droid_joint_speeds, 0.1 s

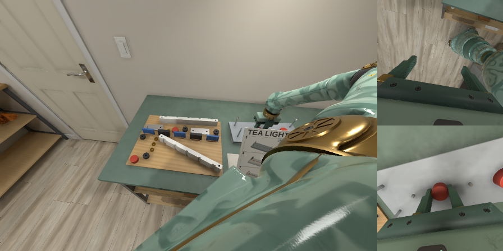R joints 30 96 -78 82 120 -48 31, 221 -653 903, 1 0 -100, -63 -78 0, 37. L joints 108 68 -87 127 147 -124 59, 344 290 1196, 0 0 -100, -70 -72 0, 110. Torso joints 432. Base. Head -37 49. Camera 100 -47 1467, 53 -40 -75, -60 -80 0

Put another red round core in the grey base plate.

[0.00, 0.01, 0.00, 0.02, -0.01, 0.01, 0.01, 0.52, 0.00, 0.01, 0.00, 0.00, 0.00, 0.00, -0.01, 0.00, 0.000, 0.000, 0.000, 0.00, 0.00, 0.00]
